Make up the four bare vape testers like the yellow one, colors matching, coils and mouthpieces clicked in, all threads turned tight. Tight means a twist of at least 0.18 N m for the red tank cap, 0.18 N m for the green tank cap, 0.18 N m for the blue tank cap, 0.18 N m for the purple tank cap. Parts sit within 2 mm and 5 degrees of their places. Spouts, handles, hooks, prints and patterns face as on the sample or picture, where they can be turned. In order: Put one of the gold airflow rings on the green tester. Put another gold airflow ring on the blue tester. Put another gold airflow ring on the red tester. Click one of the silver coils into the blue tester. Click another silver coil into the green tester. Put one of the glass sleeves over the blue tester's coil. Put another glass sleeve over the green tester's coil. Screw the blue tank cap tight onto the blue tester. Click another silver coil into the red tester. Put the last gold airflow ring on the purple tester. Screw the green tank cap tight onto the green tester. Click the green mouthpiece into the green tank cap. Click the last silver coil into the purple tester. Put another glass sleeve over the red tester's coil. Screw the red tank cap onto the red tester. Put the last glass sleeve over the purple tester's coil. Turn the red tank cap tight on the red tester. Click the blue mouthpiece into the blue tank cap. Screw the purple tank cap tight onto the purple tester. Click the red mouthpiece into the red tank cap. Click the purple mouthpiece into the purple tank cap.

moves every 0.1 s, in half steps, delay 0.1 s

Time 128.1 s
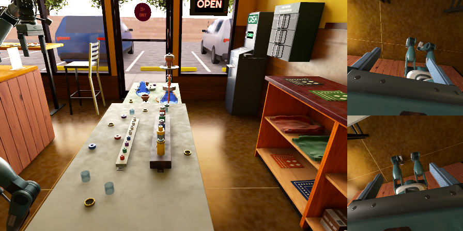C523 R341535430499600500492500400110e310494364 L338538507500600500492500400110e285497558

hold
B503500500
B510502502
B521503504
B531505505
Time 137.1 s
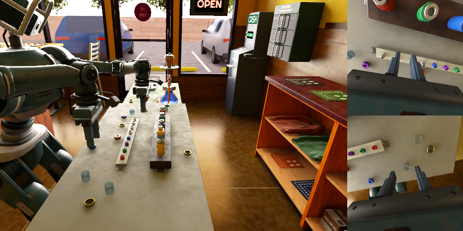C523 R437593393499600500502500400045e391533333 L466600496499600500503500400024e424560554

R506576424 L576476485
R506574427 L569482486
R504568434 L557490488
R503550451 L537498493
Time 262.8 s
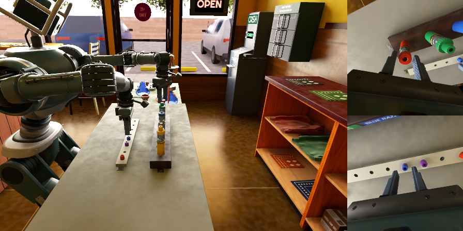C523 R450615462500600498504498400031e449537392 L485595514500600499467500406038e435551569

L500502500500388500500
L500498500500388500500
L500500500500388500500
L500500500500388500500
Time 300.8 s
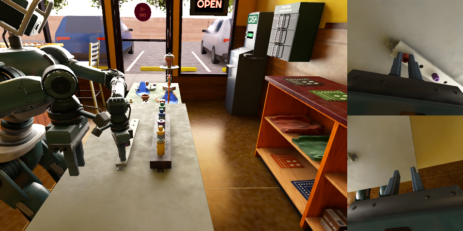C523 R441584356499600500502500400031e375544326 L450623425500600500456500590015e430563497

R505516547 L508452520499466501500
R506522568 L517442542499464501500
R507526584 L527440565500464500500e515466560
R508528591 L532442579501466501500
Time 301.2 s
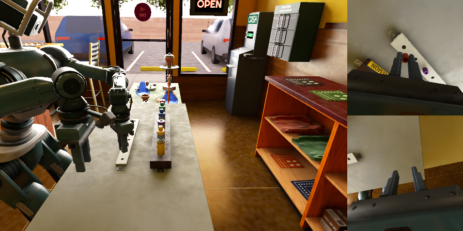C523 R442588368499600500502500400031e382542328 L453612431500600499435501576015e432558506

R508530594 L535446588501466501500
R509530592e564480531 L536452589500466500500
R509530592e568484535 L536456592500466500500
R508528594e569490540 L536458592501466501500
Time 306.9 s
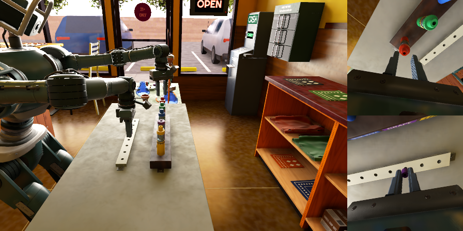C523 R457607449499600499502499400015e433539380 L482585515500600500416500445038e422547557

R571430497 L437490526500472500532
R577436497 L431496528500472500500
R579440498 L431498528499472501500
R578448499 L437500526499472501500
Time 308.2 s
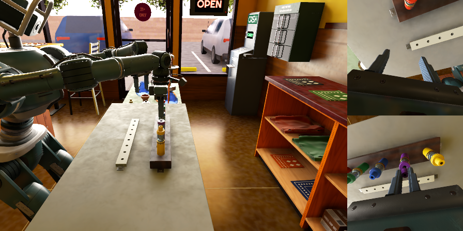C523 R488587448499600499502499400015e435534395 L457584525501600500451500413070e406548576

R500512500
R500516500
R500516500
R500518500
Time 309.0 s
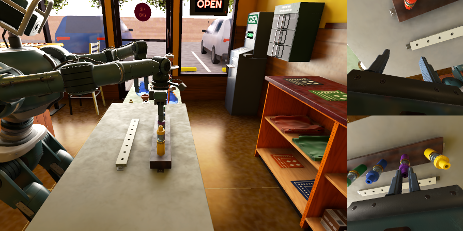C523 R487592448500600500502500400015e435537395 L457584525501600500450500413070e406548576

R501542499
R501546499
R501548499
R501538499
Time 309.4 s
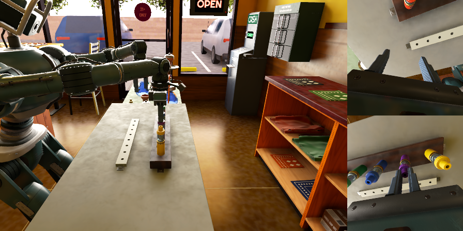C523 R487592448501600500502500400015e435537394 L457584525501600500450500413070e406548576

R501528499
R501516499
R501506499
R501504499
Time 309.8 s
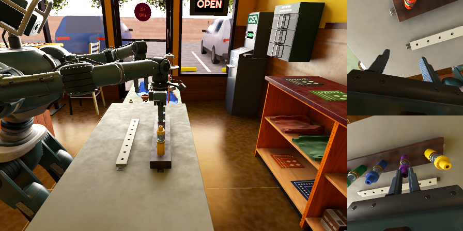C523 R487592448500600500502500400015e435537394 L457584525501600500450500413070e406548576

hold
hold
hold
R501502499500500500511
hold
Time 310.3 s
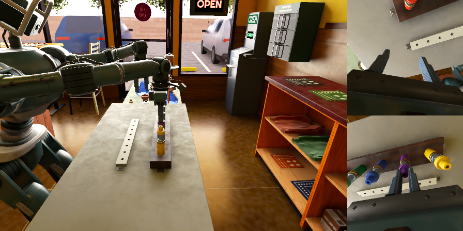C523 R487592448500600500502500400020e435537394 L457584525501600500450500413070e406548576

R500502500
hold
R500498500
R500486500
R499472499
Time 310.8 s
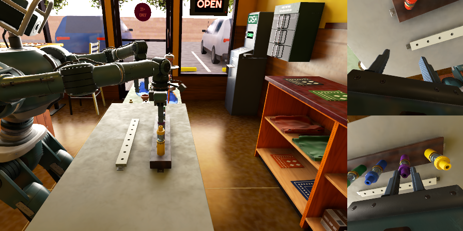C523 R487591447499600500502500400026e435537394 L457584525501600500450500413070e406548576

R485464492
R464464482500500500540
R438472468500500500540
R417484457499500501538
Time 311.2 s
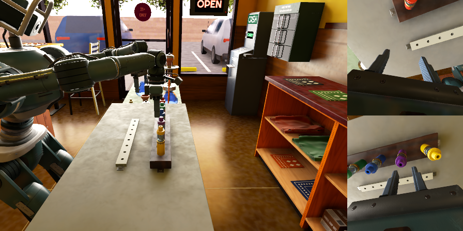C523 R480584444500600500502500400041e433532386 L457584525501600500450500413070e406548576

R410494455e471482418
R417500460
R439502469501500501500
R461504481
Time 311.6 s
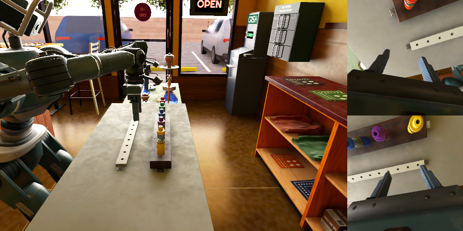C523 R463583436500600500502500400070e427530370 L457584525501600500450500413070e406548576

R481504491
hold
R500500500
hold
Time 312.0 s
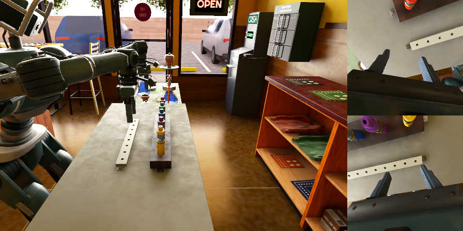C523 R461584434500600500502500400070e426530368 L457584525501600500450500413070e406548576

hold
hold
hold
hold
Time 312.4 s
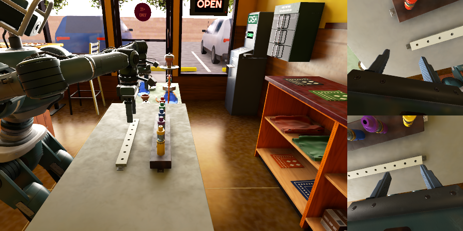C523 R461584435499600500502500400070e426530368 L457584525501600500450500413070e406548576

hold
hold
hold
hold
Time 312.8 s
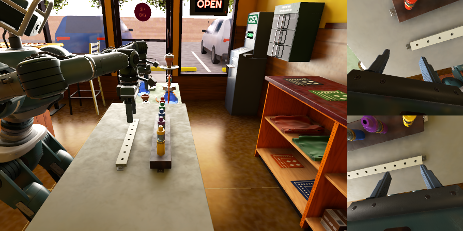C523 R461584435499600500502500400070e426530368 L457584525501600500450500413070e406548576

done
